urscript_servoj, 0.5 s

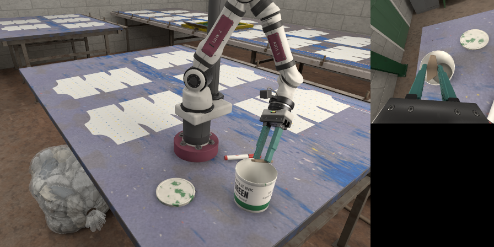R joints -30 21 133 -76 63 -20, 309 -16 150, 25 -66 -71, -94 2 -35, 29. Camera 671 -561 583, -70 53 -47, 60 80 1
servoj([-0.5240, 0.3617, 2.3158, -1.3290, 1.1070, -0.3511])
rq_move(163)

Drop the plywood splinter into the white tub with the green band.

servoj([-0.4768, 0.4384, 2.3456, -1.4138, 1.0325, -0.2215])
rq_move(115)
